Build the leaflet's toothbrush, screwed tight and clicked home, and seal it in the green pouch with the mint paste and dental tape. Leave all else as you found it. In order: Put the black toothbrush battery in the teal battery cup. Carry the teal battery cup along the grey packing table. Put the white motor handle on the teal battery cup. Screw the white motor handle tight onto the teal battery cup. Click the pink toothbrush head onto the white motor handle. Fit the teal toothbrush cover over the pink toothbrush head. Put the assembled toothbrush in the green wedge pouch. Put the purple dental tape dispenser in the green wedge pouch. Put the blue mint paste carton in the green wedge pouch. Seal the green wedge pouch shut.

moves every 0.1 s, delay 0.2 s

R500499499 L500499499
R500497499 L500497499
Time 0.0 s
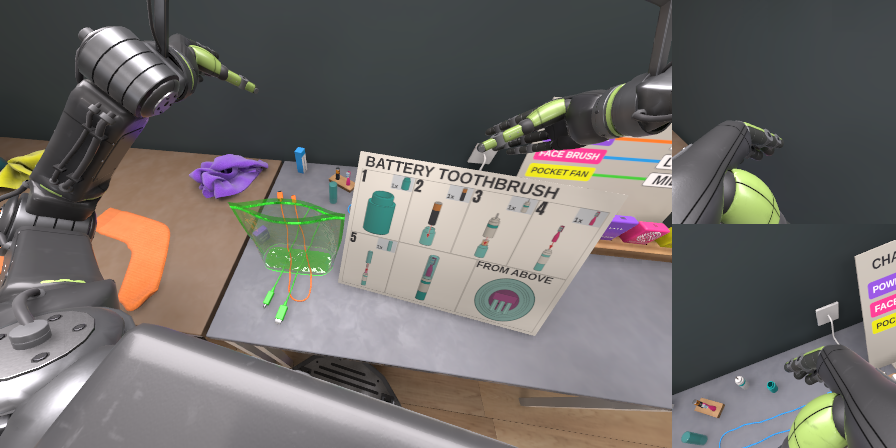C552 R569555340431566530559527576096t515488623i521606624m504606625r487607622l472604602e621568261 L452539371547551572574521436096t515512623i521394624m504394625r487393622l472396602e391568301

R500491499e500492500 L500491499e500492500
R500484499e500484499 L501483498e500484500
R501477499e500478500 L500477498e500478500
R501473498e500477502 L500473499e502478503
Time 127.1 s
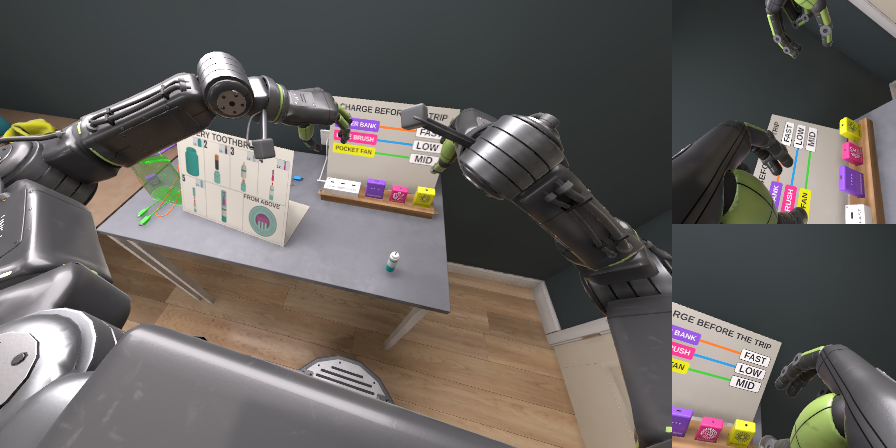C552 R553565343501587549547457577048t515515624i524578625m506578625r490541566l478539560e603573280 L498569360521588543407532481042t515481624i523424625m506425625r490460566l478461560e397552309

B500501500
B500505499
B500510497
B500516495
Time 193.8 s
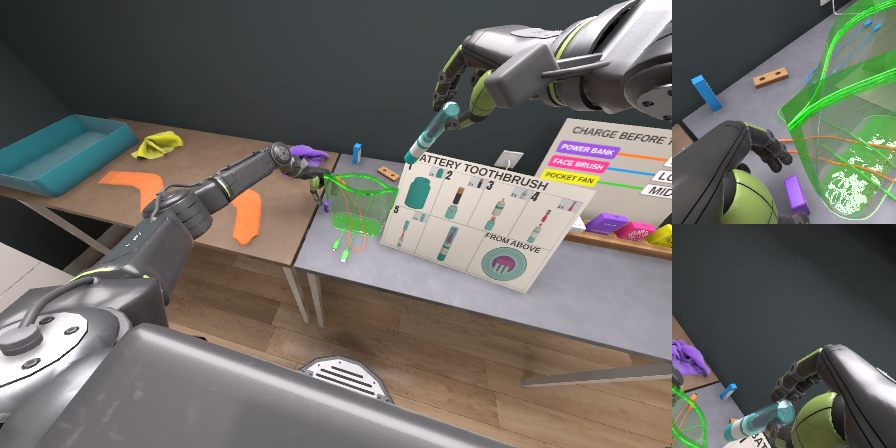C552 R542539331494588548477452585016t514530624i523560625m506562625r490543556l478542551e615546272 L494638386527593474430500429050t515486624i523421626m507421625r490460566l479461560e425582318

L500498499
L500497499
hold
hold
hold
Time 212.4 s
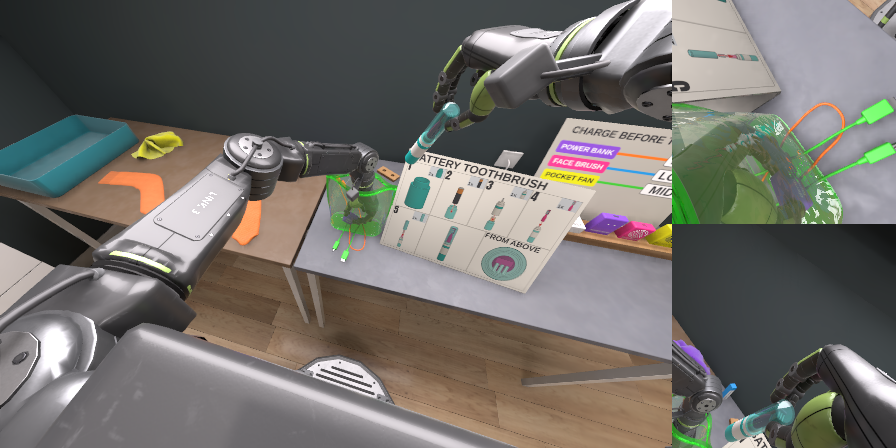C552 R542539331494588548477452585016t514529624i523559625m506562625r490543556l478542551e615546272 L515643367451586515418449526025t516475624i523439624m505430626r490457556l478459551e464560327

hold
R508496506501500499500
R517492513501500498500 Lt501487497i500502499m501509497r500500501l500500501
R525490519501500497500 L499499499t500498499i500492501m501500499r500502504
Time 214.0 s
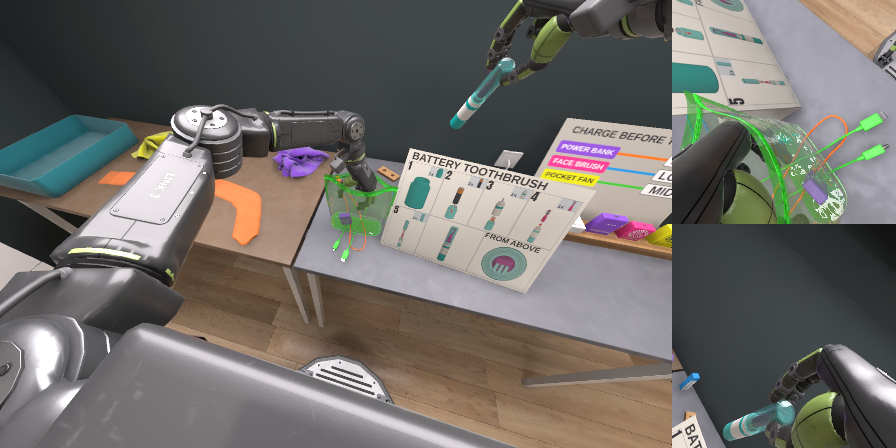C552 R565531349503586550472452583016t514529624i524559625m506562625r490543556l478542551e618546267 L513621368466593511411464529052t515487624i524420625m506420625r490459566l479461560e451550329

L505465502496500488500
L503466501497500491500
L500467500499499494500
Rt503521493 L491474501505498491500
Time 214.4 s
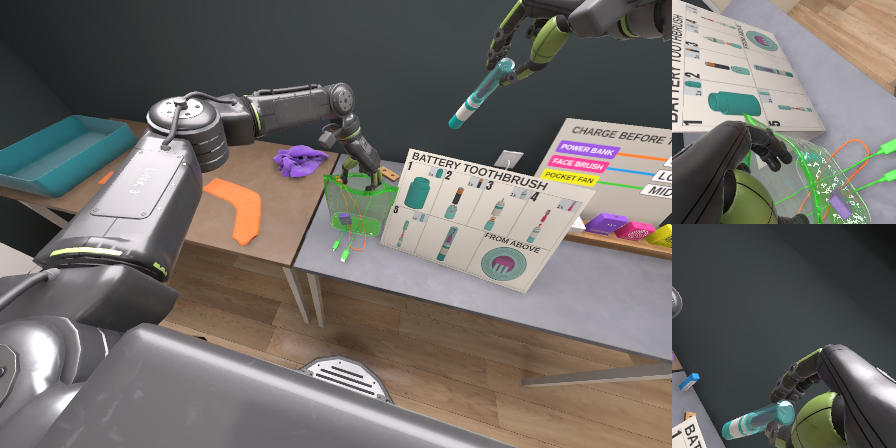C552 R565531349503586550472452583016t514529624i524559625m506562625r490543556l478542551e619546267 L516608368482598506407481530052t515487624i524420625m506420625r490460566l479461560e445546329

L482484504512496487500
L475492505516494485500e445501488
L472496505519494484500e443506483
L469497507519494484500e444510478
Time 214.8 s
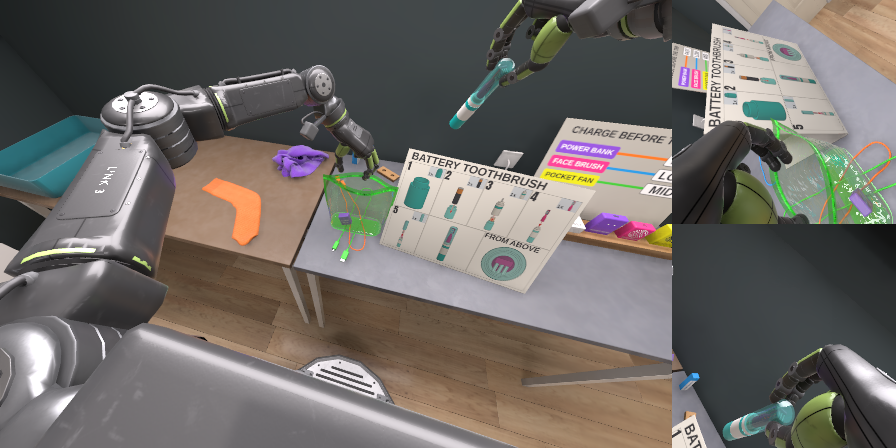C552 R565531349503586550472452584016t514529624i524559625m506562625r490543556l478542551e618546267 L512597371499599517403494525052t515487624i524420625m506420625r490460566l479461560e433544327

L466497509518493485500e450513476
L460497512512490490500e460508477
L456495515505487494500
L454494517500485497500
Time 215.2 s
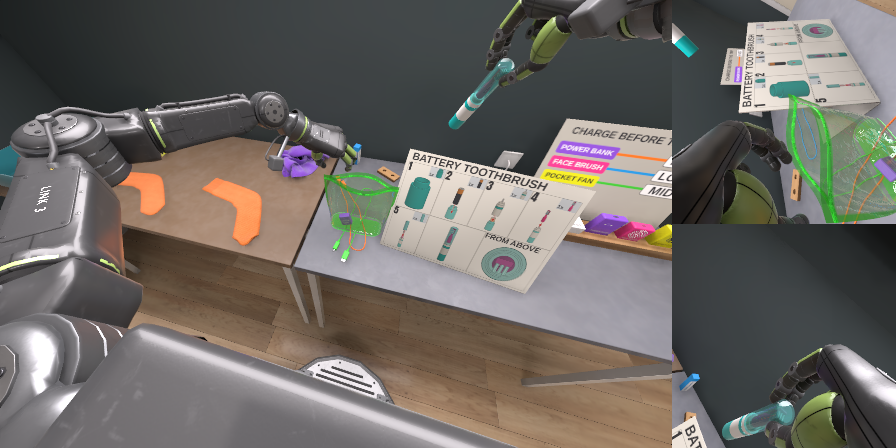C552 R565531350503586550472452583016t515529624i524559625m506562625r490543556l478542551e619546267 L499596376517588544402511515052t515487624i524420625m506420625r490460566l479461560e409547318

L454495518497485498500
L459495516499487498500
L467496511503490498500
L482497505503494498500e492498492
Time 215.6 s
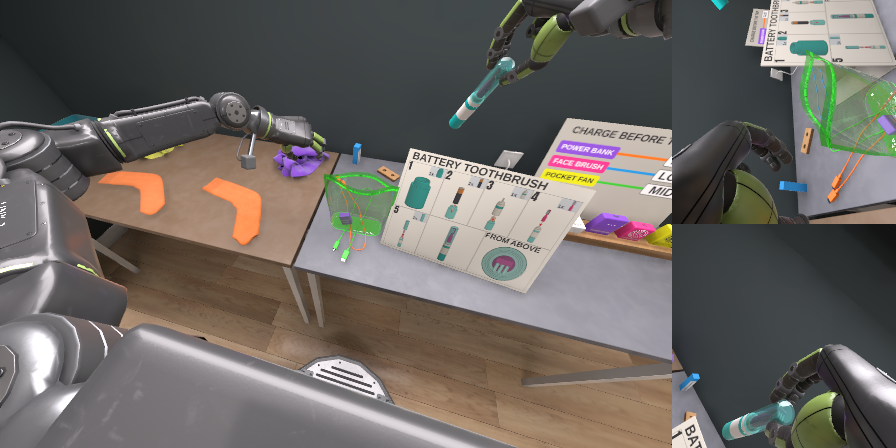C552 R565531350503586550472452584016t515529624i524559625m506562625r490543556l478542551e619546267 L481594383512588547401516496052t515487624i524420625m506420625r490460566l479461560e397548309

hold
L501498499
L501499499501500501500
hold
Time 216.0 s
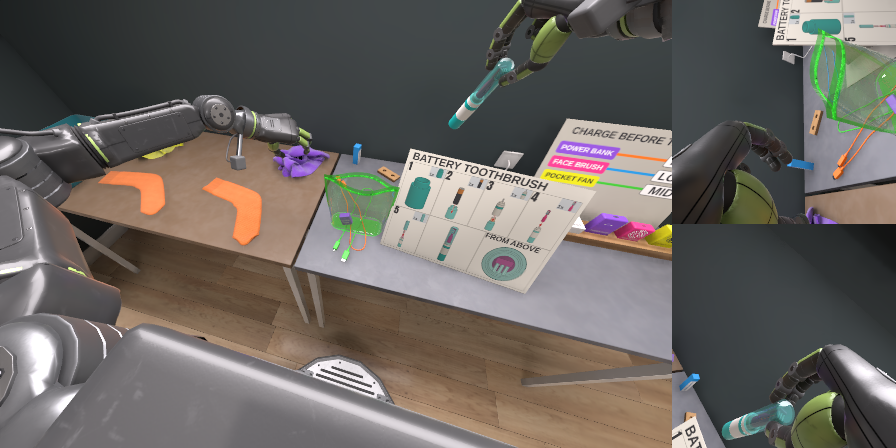C552 R565531350503586550472452583016t515529624i524559625m506562625r490543556l478542551e619546267 L472593387510586550403519486052t515487624i524420625m506420625r490460566l479461560e393548305

hold
hold
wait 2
L502499498
hold
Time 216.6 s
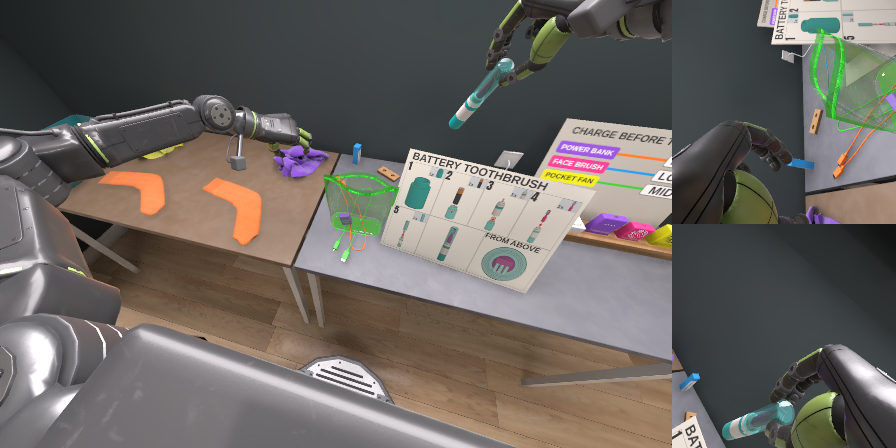C552 R565531350503586550472452584016t515529624i524559625m506562625r490543556l478542551e619546267 L472593387509586551403518486052t515487624i524420625m506420625r490460566l479461560e393548305

hold
hold
B503499497
B510498487
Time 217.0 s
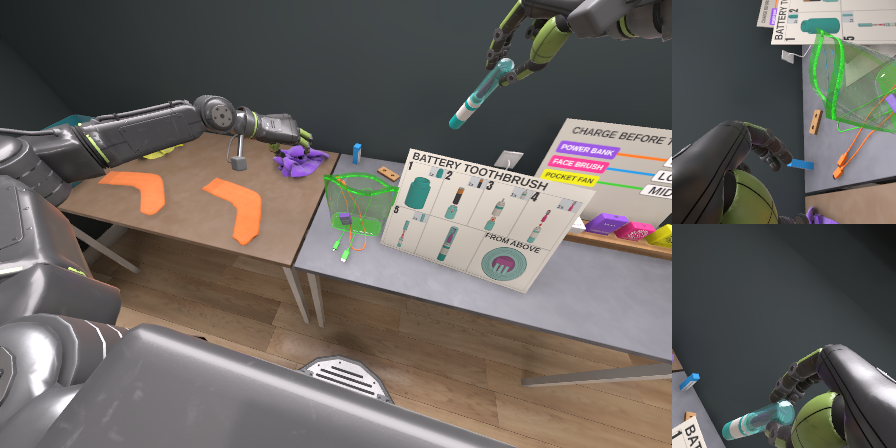C552 R565531350503586550472452584016t515529624i524559625m506562625r490543556l478542551e619546267 L472593386509586551403518486052t515487624i524420625m506420625r490460566l479461560e393548305

B521496474
B532493461
L504501504 B540490452
B545489445
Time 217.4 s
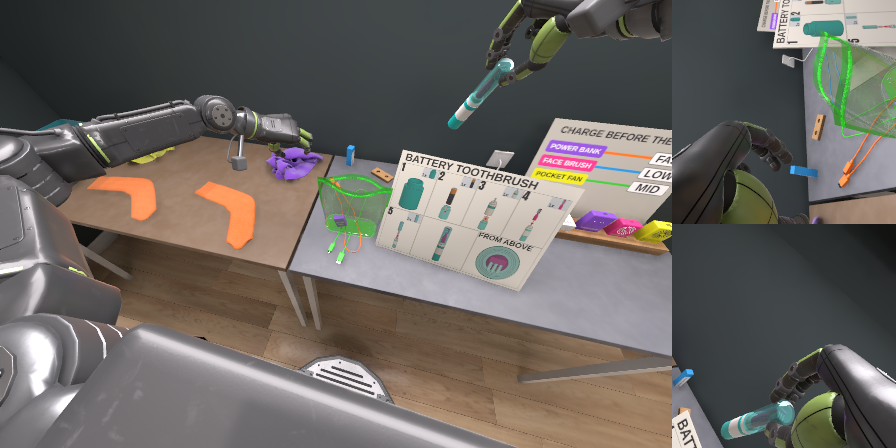C552 R565530350503586551472452583016t515529624i524559625m506562625r490543556l478542551e620546270 L473593387510585551403519487052t515487624i524420625m506420625r490460566l479461560e395548308

B547488442
B546488442
B543489447
B537491455
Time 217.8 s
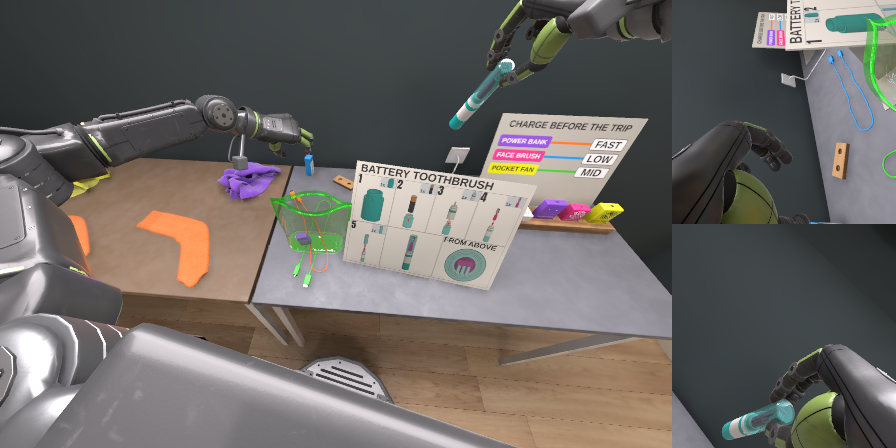C552 R566532350503587550472453584016t515529624i524559625m506562625r490543556l478542551e619546266 L473594387509586550403518486052t515487624i524420625m506420625r490460566l479461560e394548305

B528494465
B518496477
hold
hold
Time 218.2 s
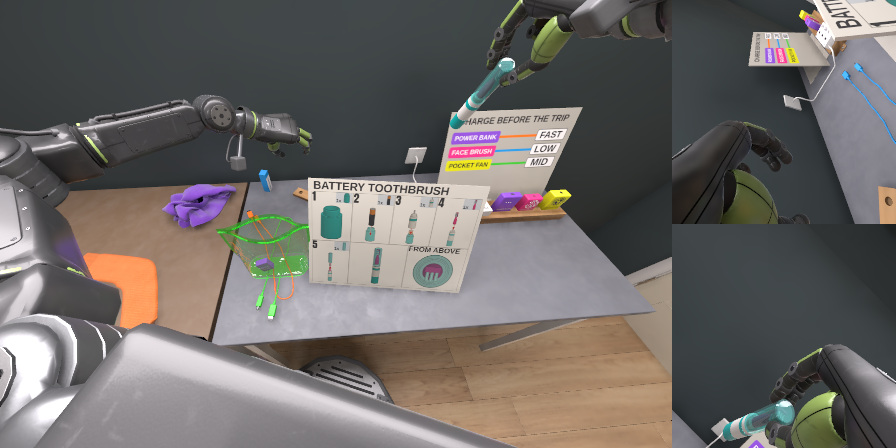C552 R565531349503587550472453584016t515529624i524559625m506562625r490543556l478542551e618545266 L472593386509586550403518486052t515487624i524420625m506420625r490460566l479461560e392548303

hold
hold
hold
hold
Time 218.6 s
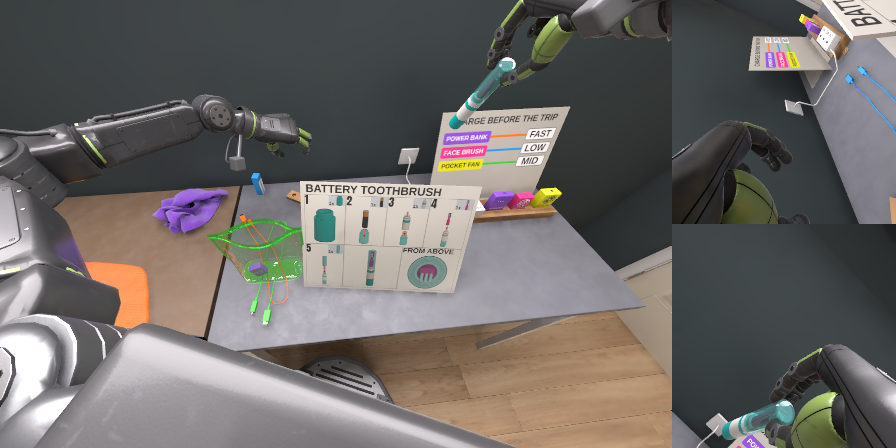C552 R565531349503586550472452583016t515529624i524559625m506562625r490543556l478542551e619545267 L472593386509586551403518486052t515487624i524420625m506420625r490460566l479461560e392548304

Rt504521493
hold
hold
hold
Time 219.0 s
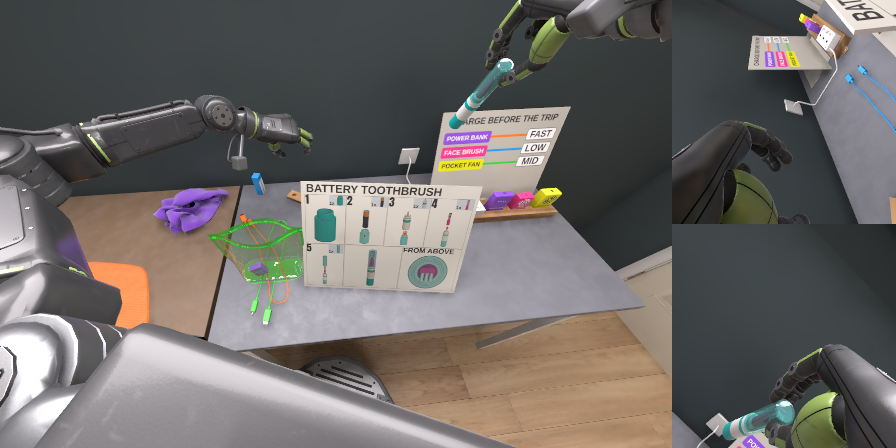C552 R565531350503587550472453584016t515529624i524559625m506562625r490543556l478542551e619546267 L472593387509586550403518486052t515487624i524420625m506420625r490460566l479461560e393548305

hold
L492506505498492501500
L483513511497483502500
L476516514496478500500
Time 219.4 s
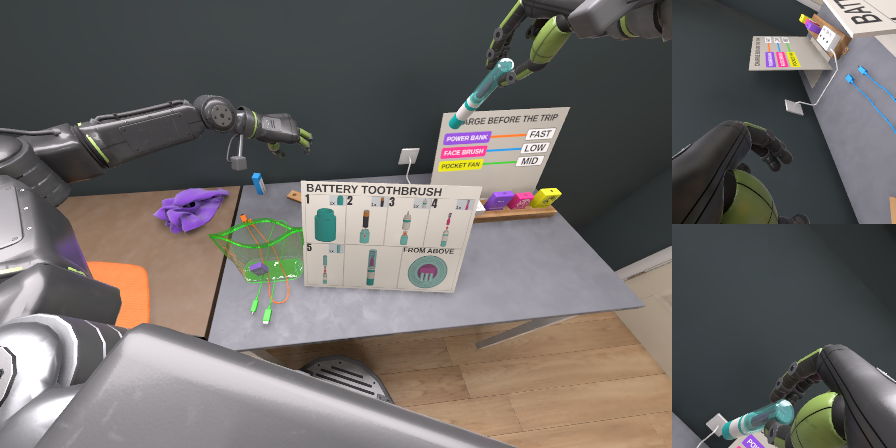C552 R565531350503586550472452583016t516529624i524560625m506562625r490543556l478542551e619546267 L472593387509586551403519486052t515487624i524420625m506420625r490460566l479461560e393548305

R500499498 L472518515497476497500
Rt501521493i498489496 L469520516498476495500
L469520516498477495500
L470520516496476496500
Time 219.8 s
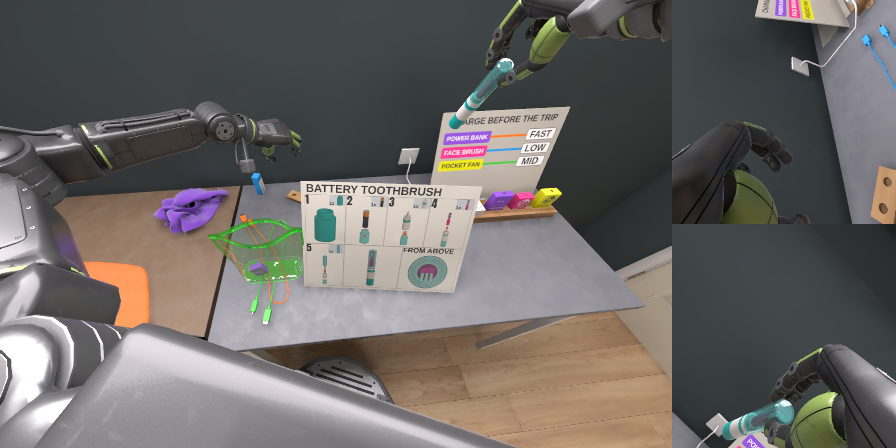C552 R565531350503586550472452584016t516529624i524560625m506562625r490543556l478542551e619546267 L461601393495589546412517457052t515487624i524420625m506420625r490460566l479461560e393547305

L472519517494474498500
L474517517491474501500
L476516516488474503500e523499521
L478515515485475505500
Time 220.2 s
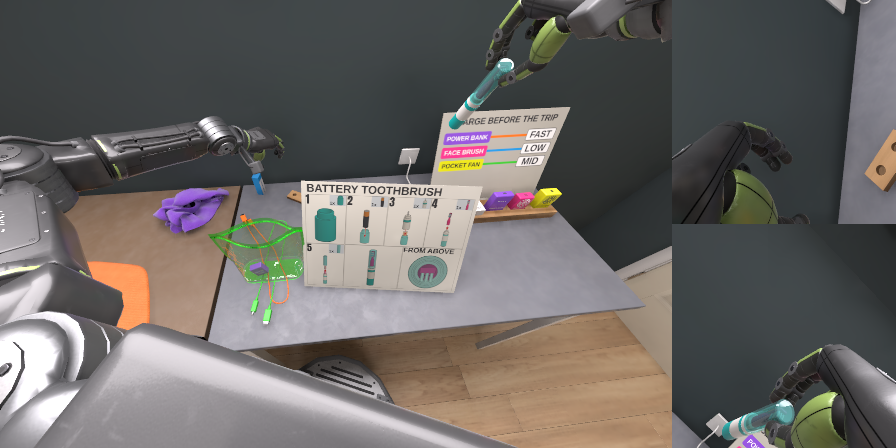C552 R565531350503586550472452584016t515529624i524560625m506562625r490543556l478542551e619546267 L449609399486591538431519430052t515487624i524420625m506420625r490460566l479461560e394551306

L480513515484476506500
L482513513484478505500
L484513511484480504500
L489515507489487503500
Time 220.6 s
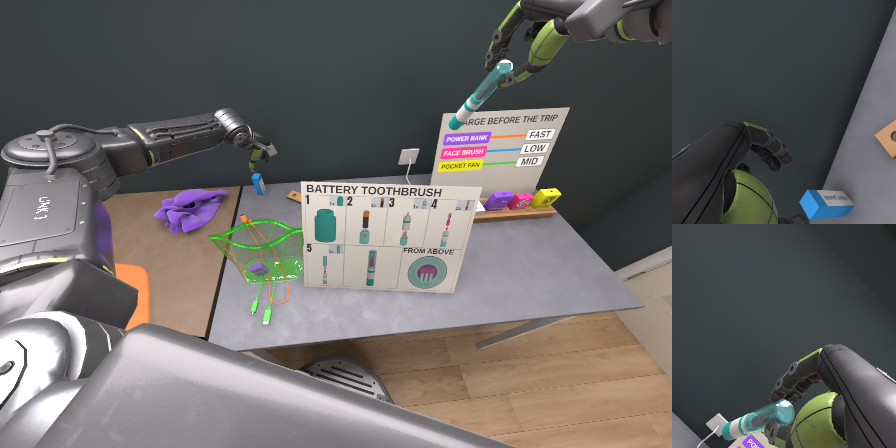C552 R565532350503586550472452584016t515529624i524560625m506562625r490543556l478542551e619546267 L436618407469595507467496406052t515487624i524420625m506420625r490460566l479461560e406552316

L495518503
L497513500
hold
hold
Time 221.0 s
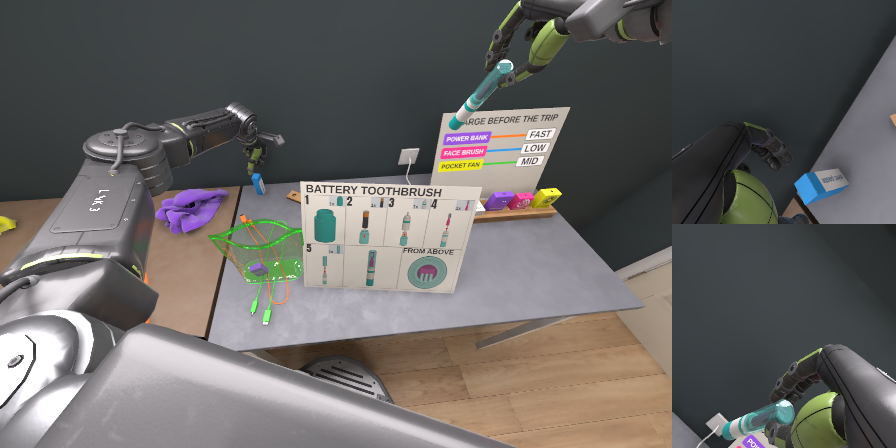C552 R565532349503587550472453584016t515529624i524560625m506562625r490543556l478542551e619546267 L431626410466593485487480403052t515487624i524420625m506420625r490460566l479461560e420556323

hold
L498508499500497500500t500496500i500503500m500503500
L496517500500495500500t500495500i500505500m500504500
L497519500500496500500i500505500m500504500
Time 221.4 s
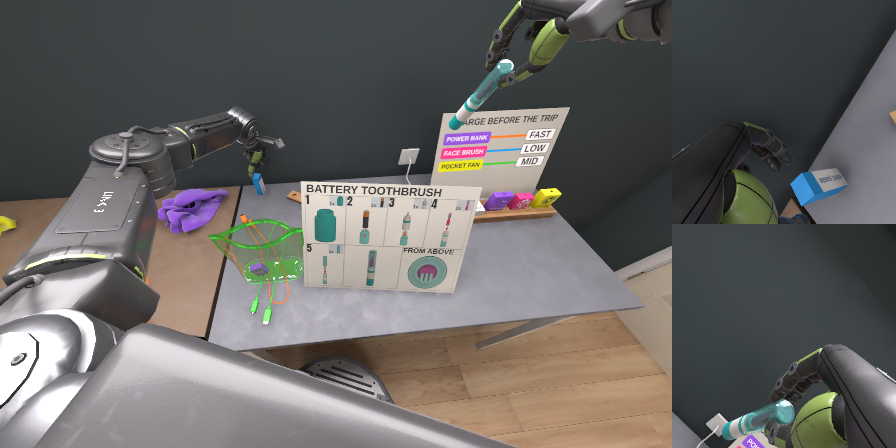C552 R565531349503586550472452583016t515529624i524560625m506562625r490543556l478542551e619546267 L431627410466593486486480403052t515487624i524420625m506420625r490460566l479461560e420557323

L500516499t500496500i500505500m500504500
L500509498t500496500i500505500m500504500
Li500505500m500504500
Lt500496500i500505500m500504500
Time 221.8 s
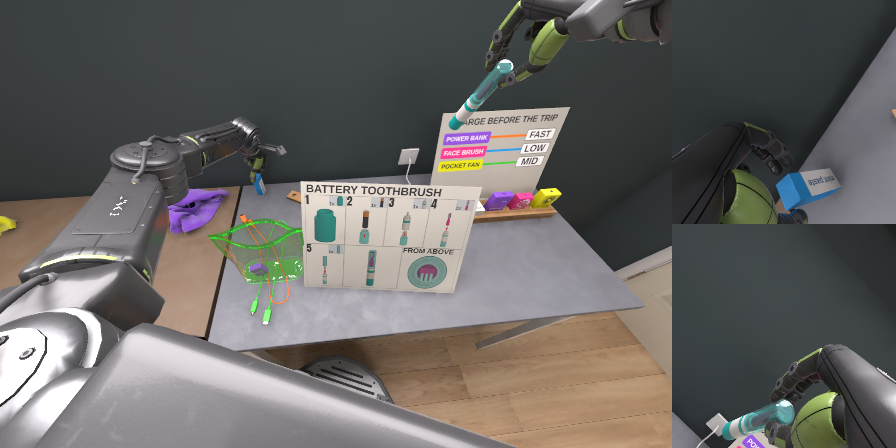C552 R565532350503587550472453584016t515529624i524560625m506562625r490543556l478542551e619546267 L429635411467593484491480402042t515482624i524425625m506426625r490460566l479461560e424562324

Lt500496500i500505500m500504500
Lt500496500i500505500m500504500
Lt500496500i500505500m500504500
Lt500496500i500505500m500504500
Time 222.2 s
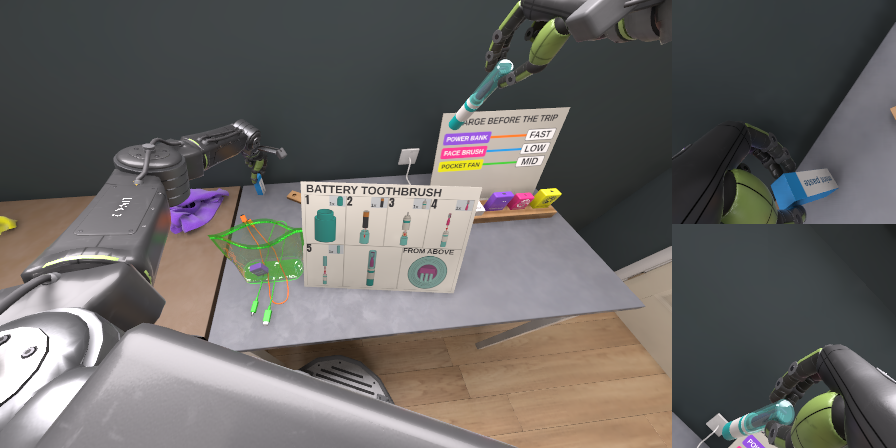C552 R565532349503586550472452584016t515529624i524560625m506562625r490543556l478542551e619546267 L429636410467593484491480402032t515478624i524432625m506430625r490460566l479461560e424562324

Lt500501500i499500500m500504500
Li500499500m500504500
Lt500495499i499503499m500501500
L500496498t501486497i500507498m500502498r500500498l500500498
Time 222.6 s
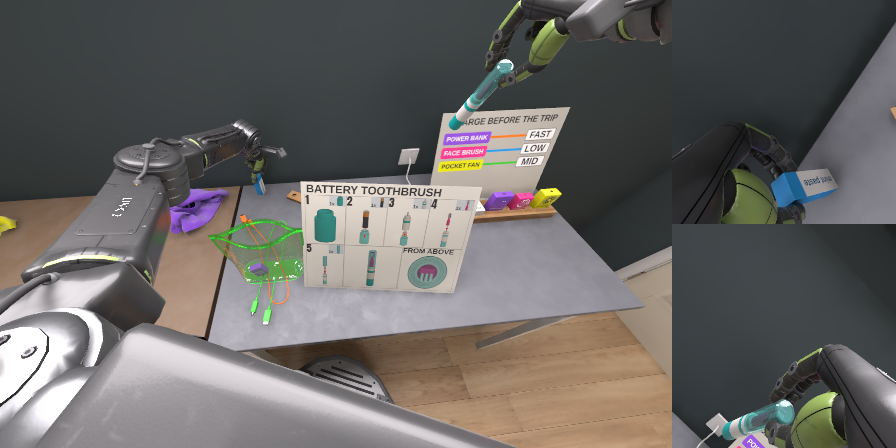C552 R565532349503586550472452584016t515529624i524560625m506562625r490543556l478542551e619546267 L429636410467593484491480402026t515476625i524435626m506435625r490460566l479461560e424562324

L500486498t501480495i499510497m500505497r500500497l501500497
L500474498501501499500m499507497
L500464497506507498500r500500497l501499497e474478492
L500458496512514497500t502484496r500500497e460475484
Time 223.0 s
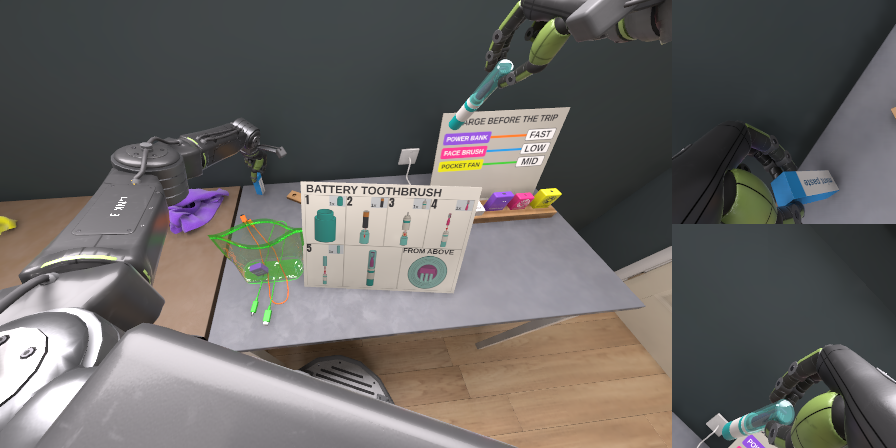C552 R565532349503587550472453584016t515529624i524560625m506562625r490543556l478542551e619546267 L429634410467593484491480402024t515474624i524436625m507435625r490460565l479461558e423561323

L500453494515519497500i498510497l500500498
L499448493517522496500r500500497l500500498
L502447492516523496500
L507448490515523496500r500499497l500499498
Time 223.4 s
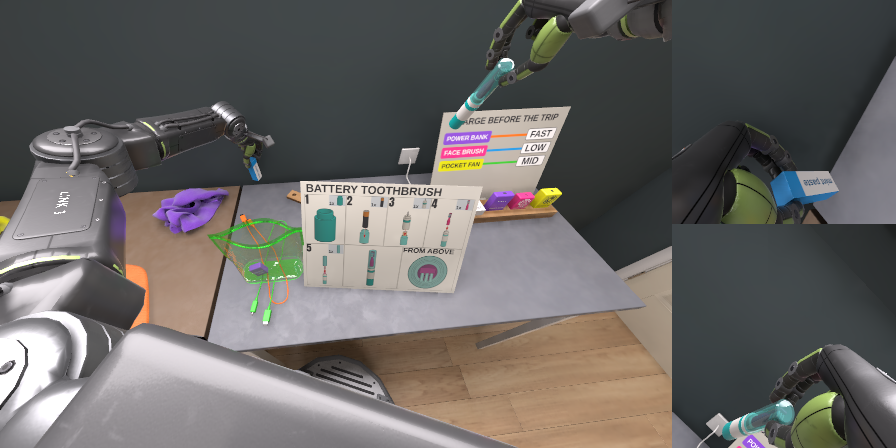C552 R565531349503586550472452584016t515529624i524560625m506562625r490543556l478542551e619546267 L429616410469595505472496404024t514474624i524436625m506435625r490460561l479460555e407551316

L517452484512522497500
L527460478508520499500e485492484
L535470473505519500500r500499498l500499498e490491488
L540480469503518501500e494496493
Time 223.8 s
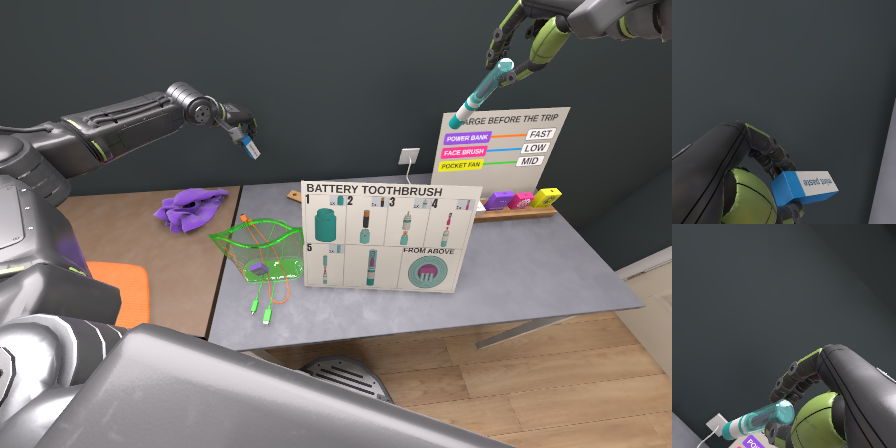C552 R565531350503586550472452584016t515529624i524560625m506562625r490543556l478542551e619546267 L433594407481592535442518421024t514474624i523436625m506435625r490460558l479459553e392547304

L542488467501518502500e496499495
Rt501520493 L543494467500517502500r499499499e500499500
L543496468500517502500e503497503
L544499467500517502500
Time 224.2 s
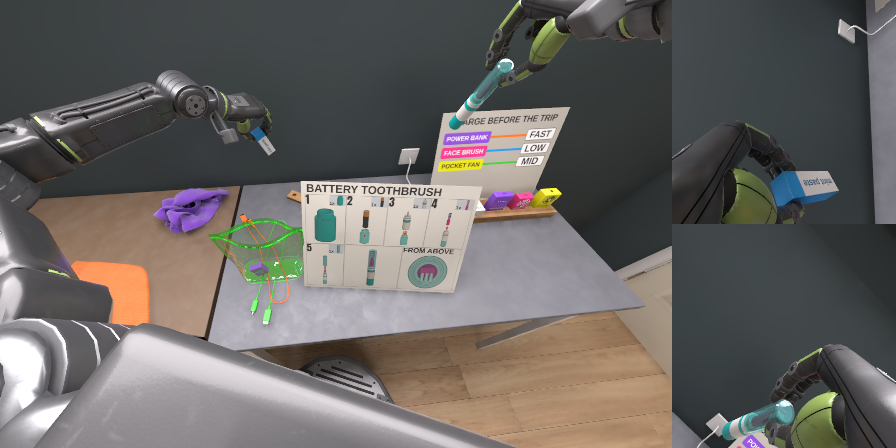C552 R565531350503586550472452584016t515529624i524560625m506562625r490543556l478542551e619546267 L450585395491589544422521441023t514474624i523436625m506435625r490459556l478458551e388545300

L544499467500518500500
L543499467501518499500
L538499470502517498500
L532499474502515497500
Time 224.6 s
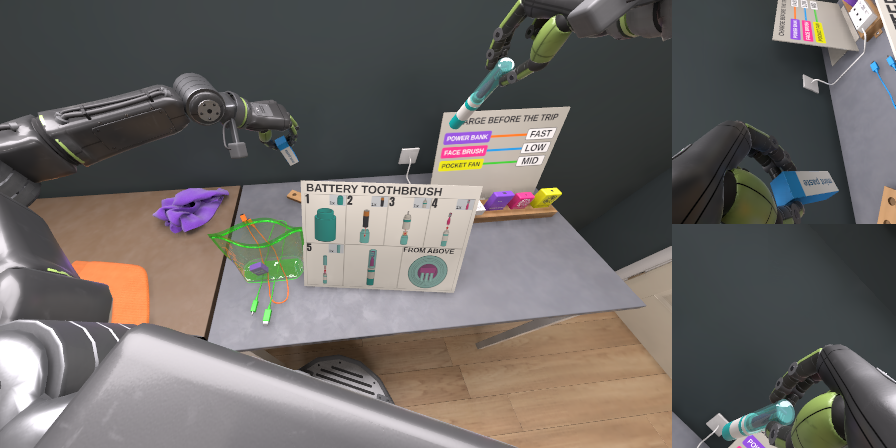C552 R565531350503587550472453584016t514529624i524559625m506562625r490543556l478542551e619546267 L469584381501589546409520464023t514474624i523436625m506435625r490458556l478458551e389544301

L521499483502510497500
hold
hold
L500499499
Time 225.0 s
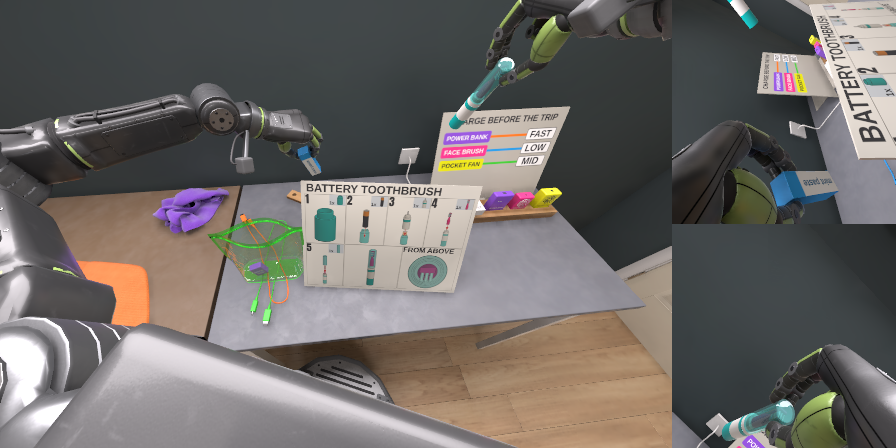C552 R565531350503586550472452584016t514529624i524559625m506562625r490543556l478542551e619546267 L482584371513587547404523483024t514474624i523436625m506435625r490458556l478458551e390546302

hold
L500498498500501500500 B499501501
B492508509
B481518522
